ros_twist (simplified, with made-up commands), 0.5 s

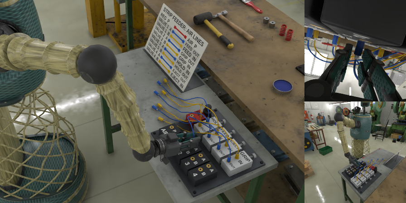R 774 -468 831, 93 29 -23, -30 95 1, 23. Base. Camera 431 -1490 2052, 12 72 -69, 99 -16 0

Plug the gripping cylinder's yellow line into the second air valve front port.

twist: {linear: {x: -0.029, y: -0.009, z: 0.007}, angular: {x: 0.00, y: 0.00, z: 0.00}}
gripper: {position: 0.023}
cmd_vel: {linear: {x: 0.000, y: 0.000}, angular: {z: 0.000}}
